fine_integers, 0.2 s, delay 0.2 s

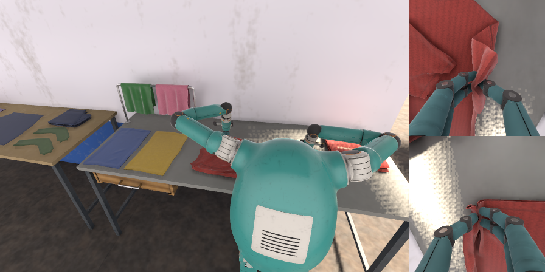R 489 -139 836, 38 3 -92, -92 1 -38, 1, tips 0 -6 146, 12 12 146, -12 12 146. L 470 337 892, 17 2 -98, 98 12 17, 0, tips 0 8 146, 12 -5 147, -12 -6 147. Base. Camera -667 79 1683, 78 28 -55, 30 -95 -6
48886,-13946,83594,-19904,19986,-3636,69,0,-583,14566,1151,1196,14647,-1151,1196,14623,46987,33668,89246,19993,22606,1945,0,0,829,14575,1151,-520,14724,-1151,-629,14721,0,0,0

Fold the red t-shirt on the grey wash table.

48409,-13872,83481,-19374,19445,-4384,0,0,820,13814,1152,100,14214,-1151,222,14254,43724,33676,87913,18055,23649,2186,46,0,-630,13885,1152,637,14191,-1151,549,14185,1,-1,0
